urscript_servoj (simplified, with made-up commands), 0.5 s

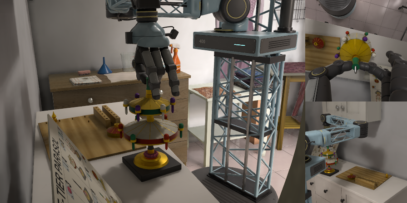R joints 29 88 96 101 -87 96 -9, 696 221 1072, 0 0 -100, 15 99 0, 12, tips 0 -20 157, 30 95 176, 0 15 160, -30 95 176. Torso joints 638. Base. Camera 1205 898 1283, -58 -76 -30, -79 61 -2
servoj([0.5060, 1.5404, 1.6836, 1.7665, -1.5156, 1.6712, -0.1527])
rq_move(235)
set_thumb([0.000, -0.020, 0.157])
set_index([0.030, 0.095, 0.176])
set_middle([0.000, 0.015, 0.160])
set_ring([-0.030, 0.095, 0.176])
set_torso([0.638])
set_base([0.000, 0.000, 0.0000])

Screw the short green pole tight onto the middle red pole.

servoj([0.5068, 1.5308, 1.6678, 1.7600, -1.5056, 1.6532, 0.6537])
rq_move(255)
set_thumb([0.000, -0.016, 0.155])
set_middle([0.000, 0.008, 0.156])
set_torso([0.640])
set_base([0.000, 0.000, -0.0004])
